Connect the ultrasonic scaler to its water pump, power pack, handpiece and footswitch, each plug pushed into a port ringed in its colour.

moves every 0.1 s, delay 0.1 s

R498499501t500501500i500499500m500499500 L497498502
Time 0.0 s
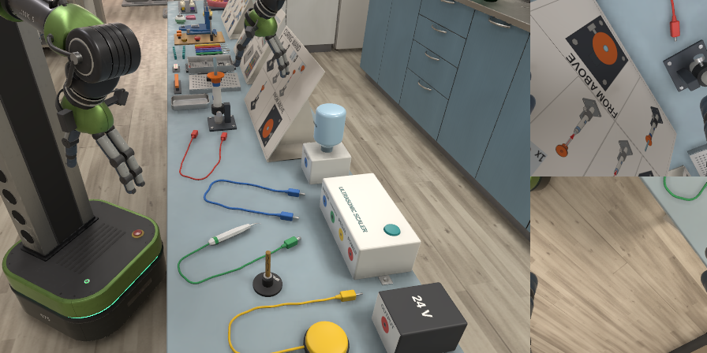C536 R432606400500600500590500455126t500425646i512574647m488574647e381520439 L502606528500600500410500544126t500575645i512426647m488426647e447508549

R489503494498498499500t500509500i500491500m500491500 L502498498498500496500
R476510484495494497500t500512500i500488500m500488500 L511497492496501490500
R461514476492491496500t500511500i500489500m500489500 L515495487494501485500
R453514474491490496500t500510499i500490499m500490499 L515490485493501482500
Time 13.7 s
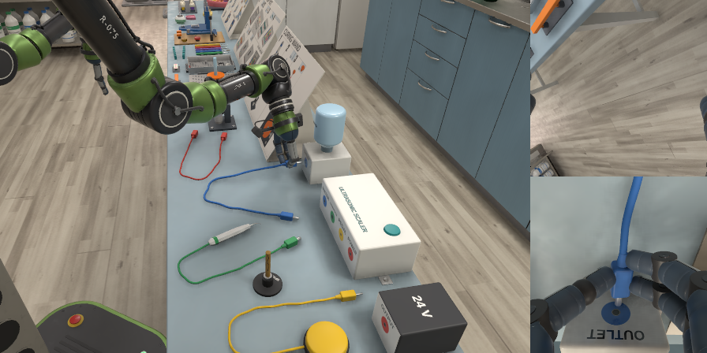C536 R521654480512599505466499594008t500489642i512514645m488515646e454586428 L384630575522583551460555427126t500575645i512426647m488426647e344586480

R508499500
R508499500
R508498501
R509498501
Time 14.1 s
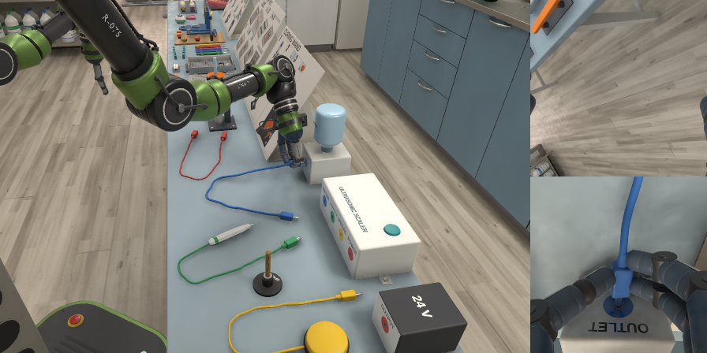C536 R524654480511599505466499594008t500489642i512514645m488515646e456585429 L384630575522583551460555427126t500575645i512426647m488426647e344586480

R510499501500500499500
R513498502501500498500
R514498502501500497500
R512498501
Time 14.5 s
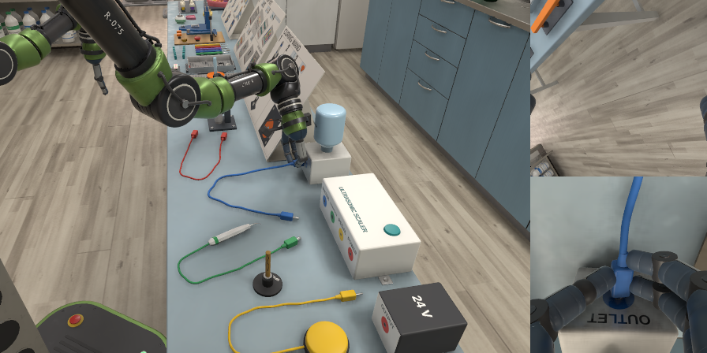C536 R527654481512599505465500594008t500490642i512514645m488515646e458583430 L383630575522583551460555427126t500575645i512426647m488426647e344586480

R510498501
hold
hold
R502498500500501500500
R498499499500501501500
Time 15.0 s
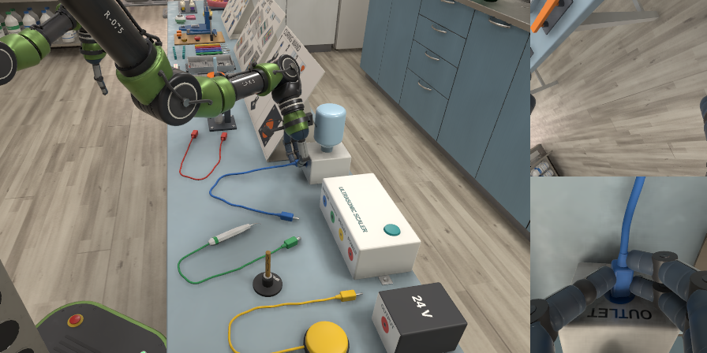C536 R527654481512599505466500594008t500490642i512514645m488515646e458583431 L383630575522583551460555427126t500575645i512426647m488426647e344586481

R497499499
R497499499500500501500
hold
hold
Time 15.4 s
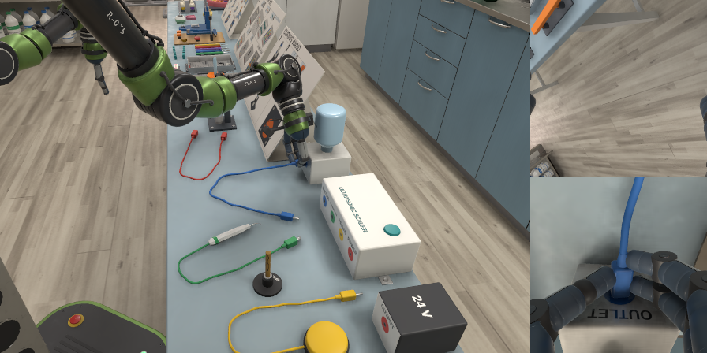C536 R527654481511599505466499594008t500490642i512514645m488515646e458583431 L384630575522583551460555427126t500575645i512426647m488426647e344586480

hold
R499499499t500518491i500482493m500481492
R500499499t500507497i500492497m500490496
Rt500494502i500502500m500501500
Rt500490503i500506501m500505501
Rt500489503i500507501m500506501
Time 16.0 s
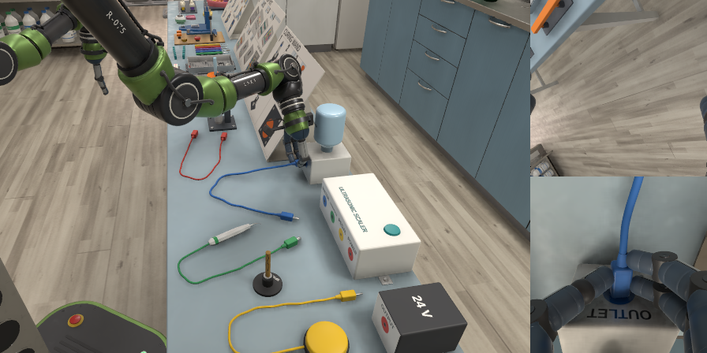C536 R527654481511599505466500594014t500485644i512516646m488517646e458583431 L384630575522583551460555427126t500575645i512426647m488426647e344586480

Ri500507501
Rt500497501i500503501m500502500
R498497498t500499500i500501500m500501500
R492483493500502499500
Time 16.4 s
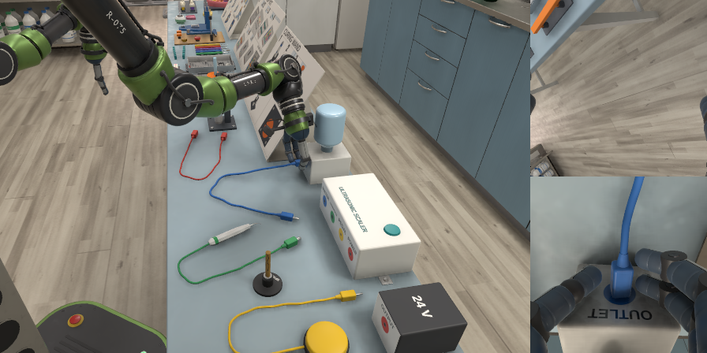C536 R527653480511599505466500594026t500478646i512521647m488521647e458583431 L384630575522583551460555427126t500575645i512426647m488426647e344586480

R486470485500505498500
R482470468502511497500
R482481451503516496500
R483493438505519493500
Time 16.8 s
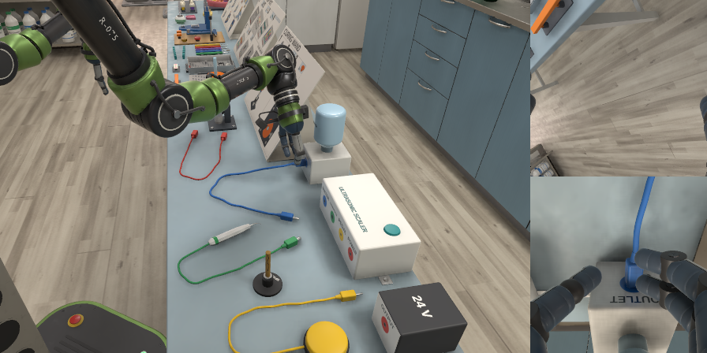C536 R522645472515599505476499597026t500478645i512521646m488521647e451588422 L384630575522583551460555427126t500575645i512426647m488426647e344586480

R484498433507519491500
R483501431507520491500
R484504434506521493500
R486513445501521498500
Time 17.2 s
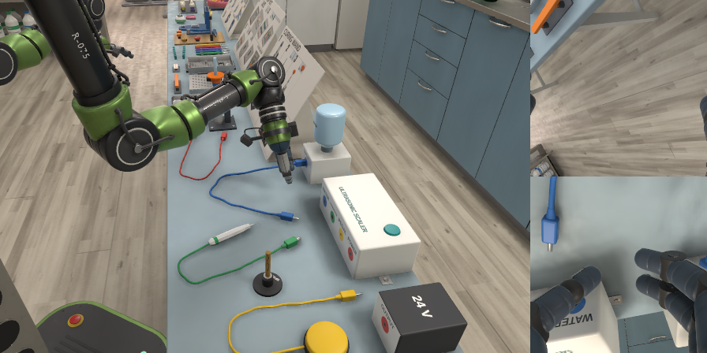C536 R517645449526596508499492600026t500478645i512521646m488521647e437594405 L384630575522583551460555427126t500575645i512426647m488426647e344586480

R490521459498519503500
R494519477497513504500
R497511489498507503500
R499503497
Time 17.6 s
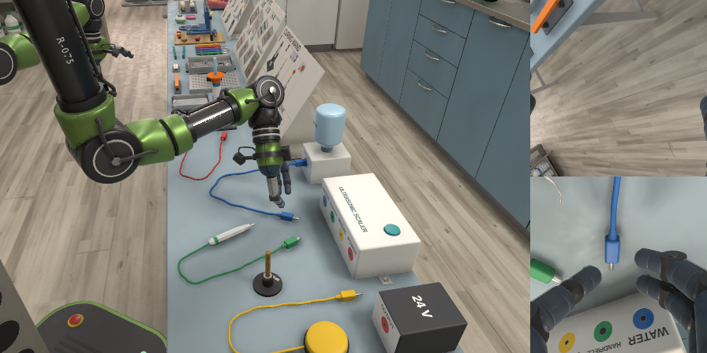C536 R514651438524597502517494598026t500478645i512521646m488521647e435595402 L384630575522583551460555427126t500575645i512426647m488426647e344586481

hold
hold
R503509499499504502500t500498500i500502500m500502500
R506519498498509504500
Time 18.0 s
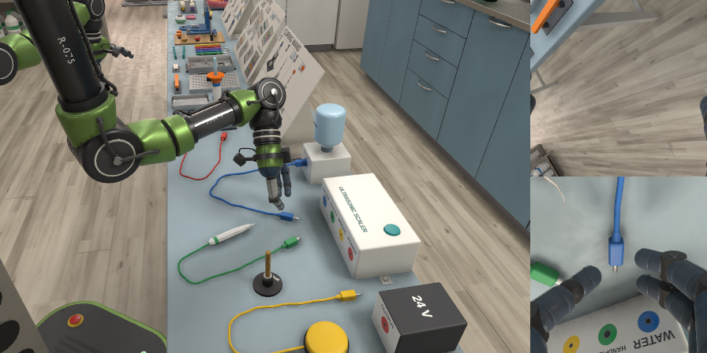C536 R514652438524597501518494598027t500477645i512521646m488521647e436595402 L384630575522583551460555427126t500575645i512426647m488426647e344586481

R507525498497511505500
R505524499497509505500
R502519499498505504500
R500514499498503502500
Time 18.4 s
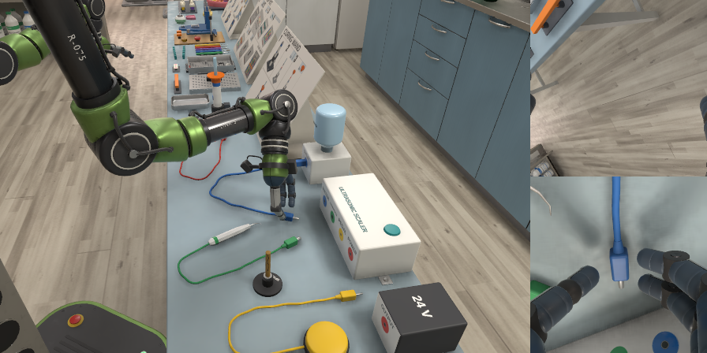C536 R516660438517598495529499596030t500476645i512523647m488523647e442593407 L384630575522583551460555427126t500575645i512426647m488426647e344586481

R499508499499501501500
hold
hold
Rt500504500i500496500m500495500
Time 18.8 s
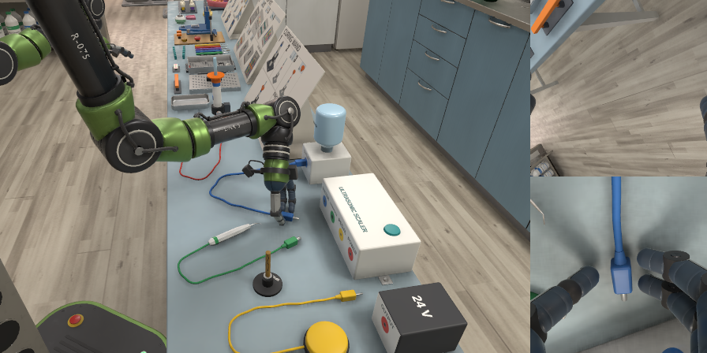C536 R516662437516598494530500595030t500476645i512523646m488523647e443593408 L384630575522583551460555427126t500575645i512426647m488426647e344586480

Rt500505500i500495500m500494500
Rt500505500
Rt500505500i500495500m500494500
Rt500505500i500495500m500494500
Rt500505500i500495500m500494500
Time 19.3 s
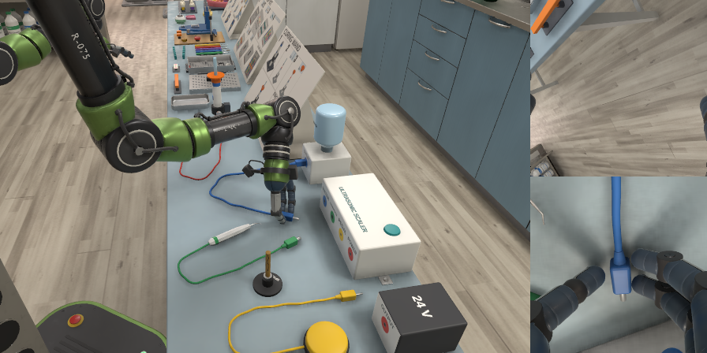C536 R516662438516598494530500595017t500482645i512517647m488516647e443593408 L384630575522583551460555427126t500575645i512426647m488426647e344586481

Rt500505500i500495500m500494500
Rt500499500i500498500m500499499
Rt500511495i500492497m500491496
Rt500521489i500485493m500483492
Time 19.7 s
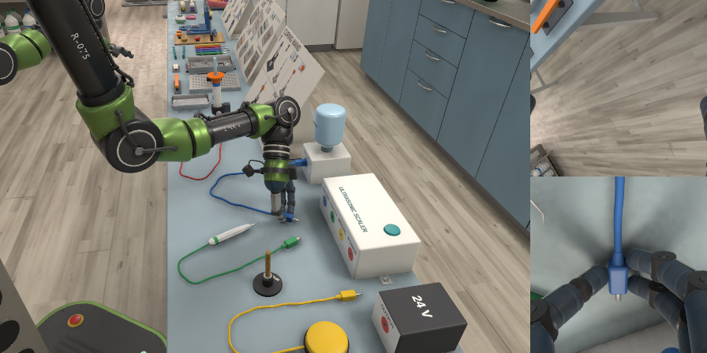C536 R516662438516598494530500595013t500483646i512514647m488513647e443593408 L384630575522583551460555427126t500575645i512426647m488426647e344586481

Rt500529484i500479490m500477489
Rt500521489i500483492m500481491
Rt500518492i500486494m500484493
Rt500517492
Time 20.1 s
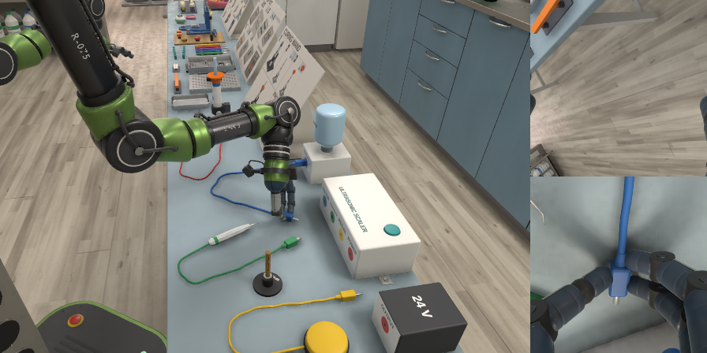C536 R516662438516598494530500595008t500487644i512513646m488513647e443593408 L384630575522583551460555427126t500575645i512426647m488426647e344586481

hold
hold
R503486500500495500500
R507475500501489501500
R510472500501483501500
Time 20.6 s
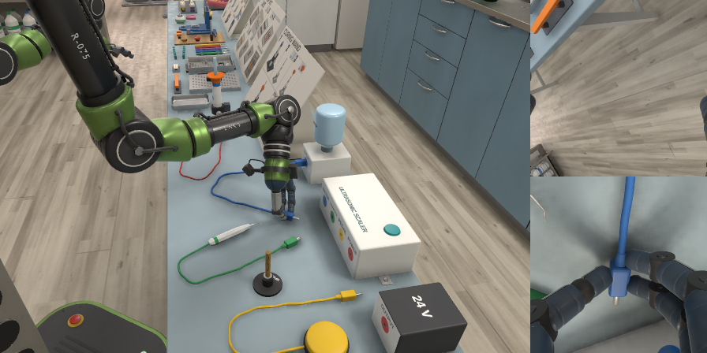C536 R517659438516599496525500597008t500487644i512513646m488513647e443593407 L384630575522583551460555427126t500575645i512426647m488426647e344586481

R509480499500480501500
R508489499500479500500
R507495499500478500500
R507498499500478500500
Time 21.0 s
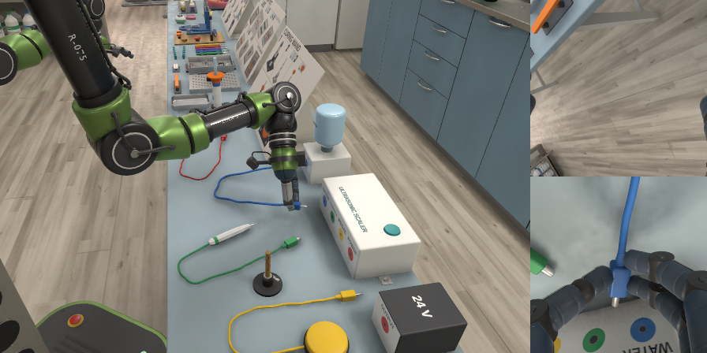C536 R521654438516599500501500600008t500487644i512512646m488513647e441594406 L384630575522583551460555427126t500575645i512426647m488426647e344586481

R508498499500478501500
R509499499500479501500
R510499500500480500500
R513499501500483500500
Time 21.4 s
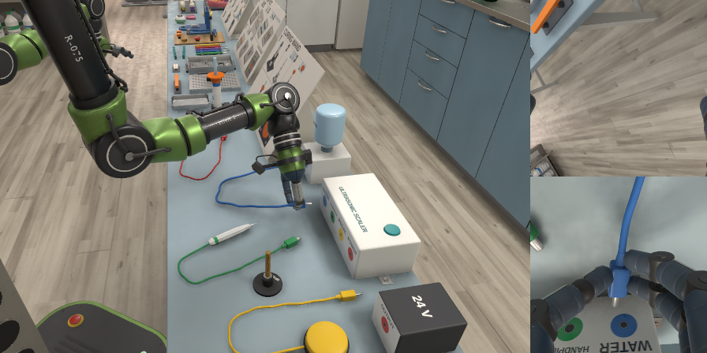C536 R524654438514599504475500597008t500487644i512512646m488513647e440594405 L384630575522583551460555427126t500575645i512426647m488426647e344586481

R516499502500488500500
R513499501500493500500
hold
hold
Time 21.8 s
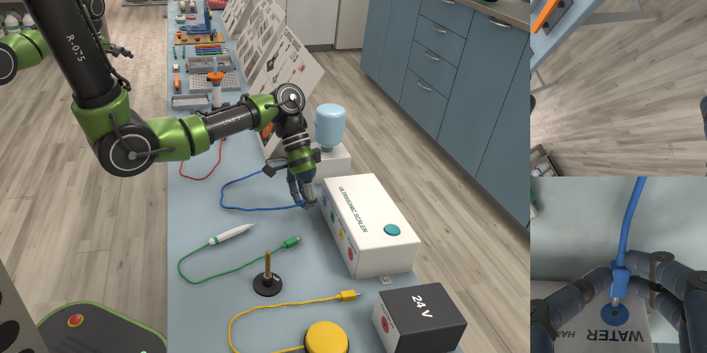C536 R528654438513599505464500593008t500487644i512512646m488513647e442594405 L384630575522583551460555427126t500575645i512426647m488426647e344586481

R500499500500500499500
hold
hold
R503499500
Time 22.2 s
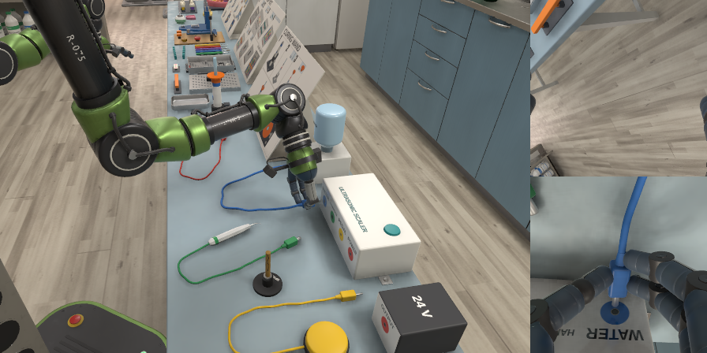C536 R528654439514599505464500593008t500487644i512512646m488513647e442594405 L384630575522583551460555427126t500575645i512426647m488426647e344586481

R506499501
R509499501
R510499501
R511499501
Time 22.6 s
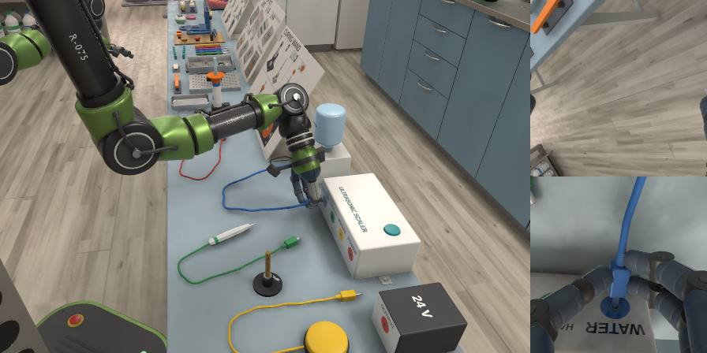C536 R531654439514599505464500593008t500487644i512512646m488513647e444593407 L384630575522583551460555427126t500575645i512426647m488426647e344586481

R512498502
R514497503501500498500t500518491i500485494m500482492
R515497504501500496500t500521489i500483492m500480490
R514497503t500523487i500481491m500478489
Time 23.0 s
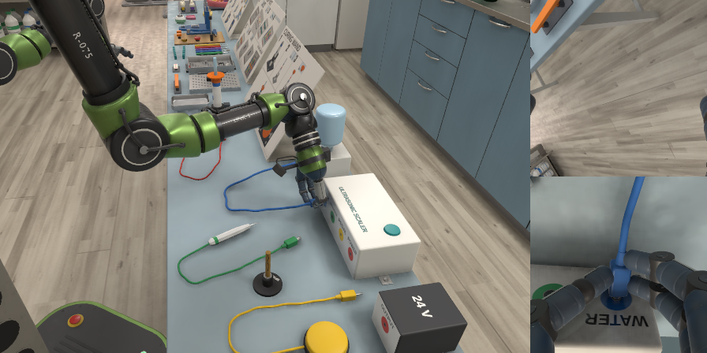C536 R534654440514599505464500593008t500488643i512513646m488513647e447592408 L383630575522583551460556427126t500575645i512426647m488426647e344586481

Rt500524487i500480491m500476489
R510498502501500498500i500480491
hold
hold
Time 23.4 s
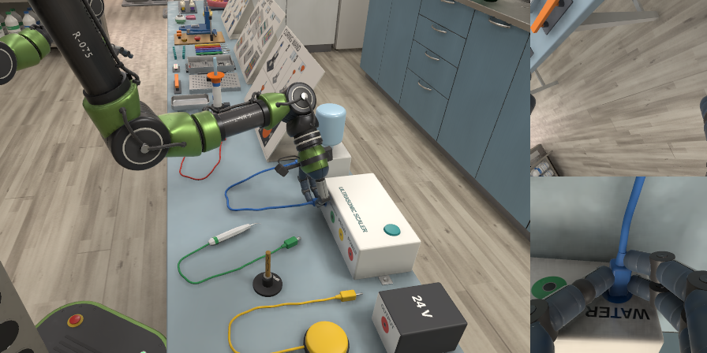C536 R535653440515599506464500593007t500488643i512512645m488513647e447592408 L383630575522583551460556427126t500575645i512426647m488426647e344586481

R502499500500500500500
R498500499500500501500
R497500499
R497500499500501501500
hold
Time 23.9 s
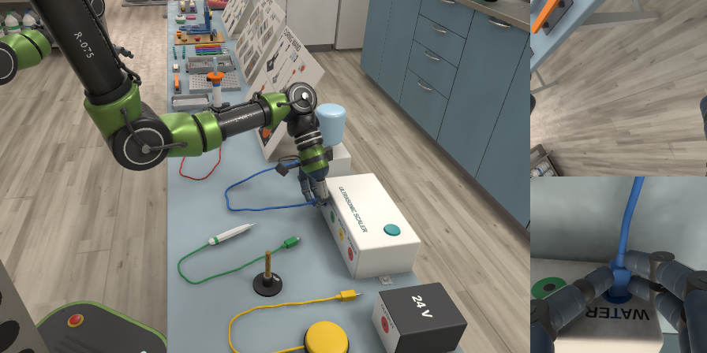C536 R535654440513599505464500593007t500488643i512512645m488513647e447592408 L384630575522583551460555427126t500575645i512426647m488426647e344586481

R498500499500500500500
Rt500521489i500483492m500479489
Rt500524487i500481491m500476488
Rm500477488
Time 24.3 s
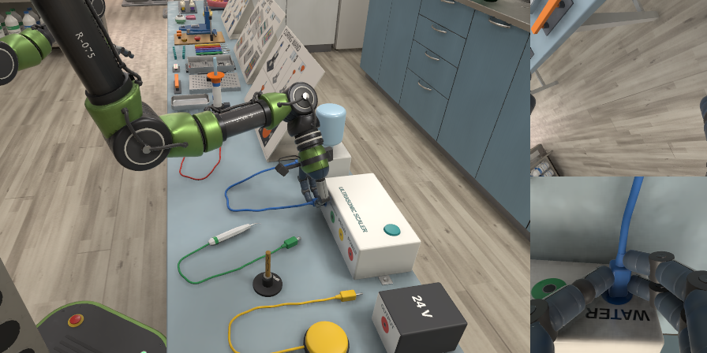C536 R535654440513599505464500593007t500488643i512512645m488513647e447592408 L384630575522583551460555427126t500575645i512426647m488426647e344586481

R499500499t500517492i500487494m500484492
Rt500502499i500499499m500497497
R499500500t500492502i500507501m500506499
Rt500490502i500508501m500507499
R500499500t500490502i500508501m500507500
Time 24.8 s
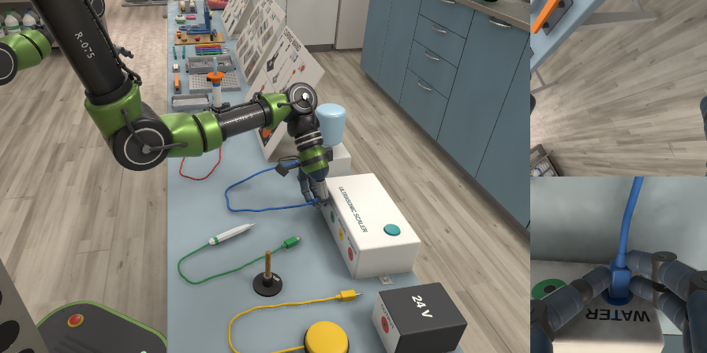C536 R534654440513599505464500593017t500483644i512517646m488517646e447592408 L384630575522583551460555427126t500575645i512426647m488426647e344586481

Rt500495501i500504501m500504501
Rt500499501m500501501
Rt500501500
Ri500499500m500499500
R495491501t500500499i500501500m500500499
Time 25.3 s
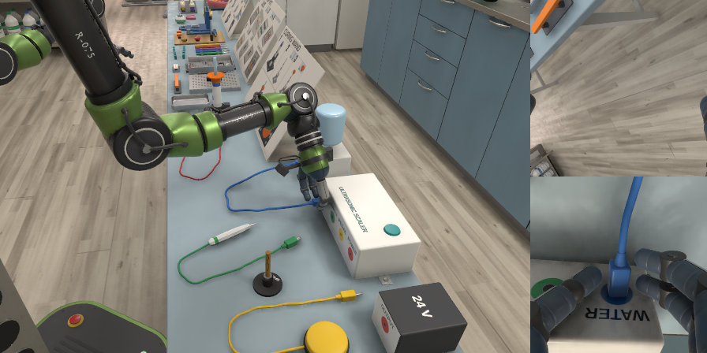C536 R535654440513599505464500593025t500478645i512521647m488521647e447592408 L384630575522583551460555427126t500575645i512426647m488426647e344586481

R488476503500499499500t500499500i500501500
R479470513500495499500t500499500m500501500
R471475528500490500500
R465487542500486500500
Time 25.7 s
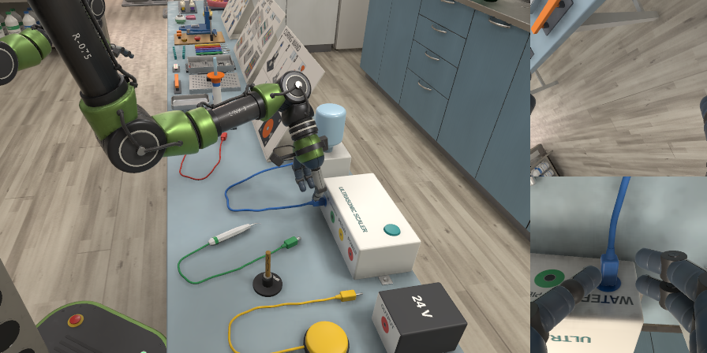C536 R529646444514599506459500591026t500478645i512521647m488521646e443593407 L384630575522583551460555427126t500575645i512426647m488426647e344586481

R464495550501484500500
R463499552501483500500
R464499553501482500500
R463499553501482500500
